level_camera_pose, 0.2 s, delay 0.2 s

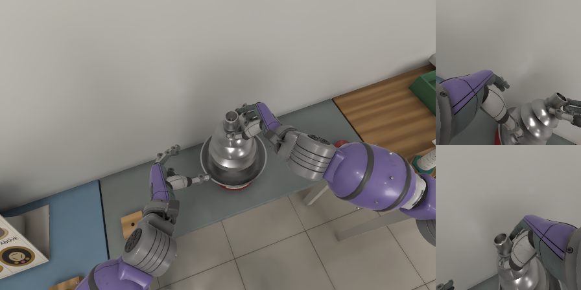R -1 522 330, -80 57 19, 22 0 97, 28, tips 15 17 124, 15 75 126, 6 45 63, -10 42 56. L -109 537 232, 58 53 62, 74 -3 -67, 93, tips 15 7 124, 24 -101 125, 7 -101 125, -10 -40 66. Base. Camera 825, -7 88 46, 100 8 0
R500631333420557519522500597028t500500500i500500500m500500500r500500500 L473634308558553562574497433093t500500500i500500500m500500500r500500500 B500500500

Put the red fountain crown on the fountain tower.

R500631333420557519522500597039t500493500i500508500m500499510r500498509 L473634308558553562574497433094t500501500i500499500m500499500
